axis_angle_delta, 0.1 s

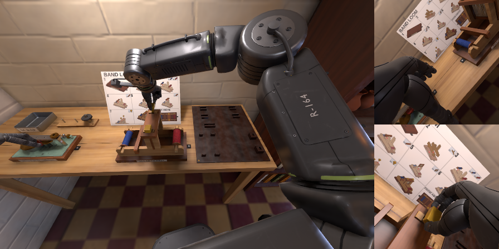R 575 23 223, -8 4 -100, 98 -20 -9, 24, tips 12 22 106, 19 58 104, 4 58 102, -8 34 55, -18 33 50. L 402 381 237, 0 0 -100, -91 42 0, 81, tips 13 10 103, 18 -89 104, 3 -90 105, -11 -90 102, -24 -88 86. Base. Head -14 46. Camera 131 -18 541, 67 -17 -72, -25 -97 0

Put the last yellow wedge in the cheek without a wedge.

right position: 0.0 -0.1 -0.4; gripper: 0.9; thumb: 0.0 1.0 -0.2; index: 0.0 -0.4 -0.1; middle: -0.1 -0.4 -0.1; ring: 0.0 0.0 0.0; little: 0.0 0.0 0.0
left position: 0.0 0.0 0.0
base: 0.0 0.0 0.0
